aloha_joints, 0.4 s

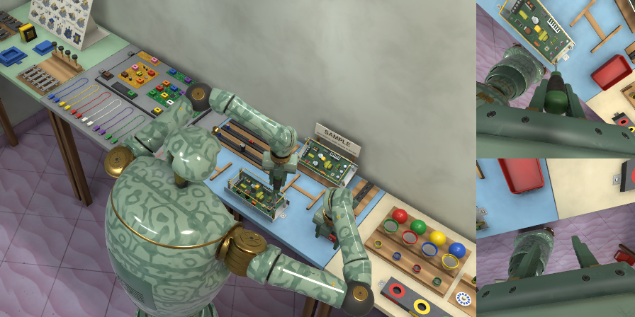R joints 77 77 -60 128 -132 123 -173, 385 -341 170, 1 0 -100, 0 -100 0, 58. L joints 128 -7 -110 81 148 -87 136, 437 -95 219, 0 -1 -100, 53 -85 1, 29. Torso joints 278. Base. Camera -539 -695 1602, 52 41 -75, 64 -77 2
[2.235, -0.119, -1.917, 1.420, 2.587, -1.523, 2.377, 0.26, 1.340, 1.337, -1.041, 2.229, -2.304, 2.139, -3.015, 0.52, 0.278, 0.000, 0.000, 0.000]

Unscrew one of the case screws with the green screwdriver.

[2.154, -0.086, -1.791, 1.420, 2.525, -1.671, 1.977, 0.17, 1.337, 1.337, -1.041, 2.229, -2.303, 2.135, -3.014, 0.52, 0.278, 0.000, 0.000, 0.000]
